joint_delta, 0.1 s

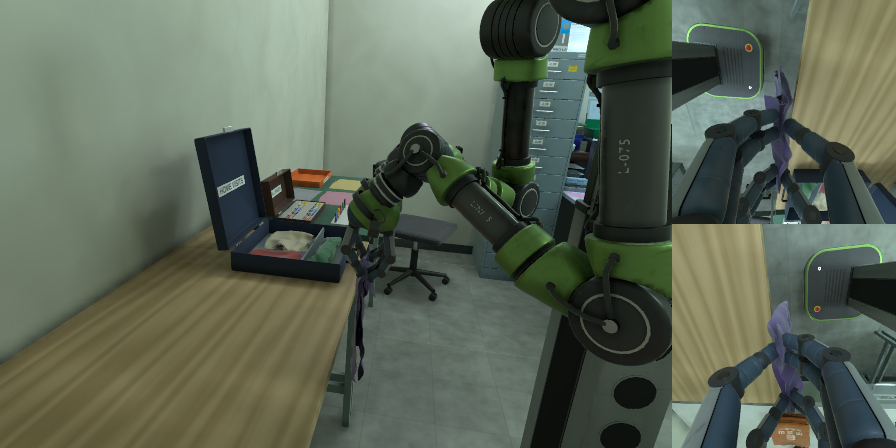R joints -44 -18 137 -26 -83 -140, 340 -36 1037, 8 8 -99, -100 0 -8, 0, tips 0 -12 147, 12 5 147, -12 6 147. L joints -41 -19 138 -25 -82 -142, 341 55 1037, 8 -7 -99, 100 1 8, 2, tips 0 7 146, 12 -14 147, -12 -10 147. Torso joints 745. Base. Camera 291 768 1356, 14 -94 -31, -99 -16 5

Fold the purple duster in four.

R490475467486551535499t500534479i500475486m500474485 L489473469486551536498t500467478i500526488m500526486 B500500500
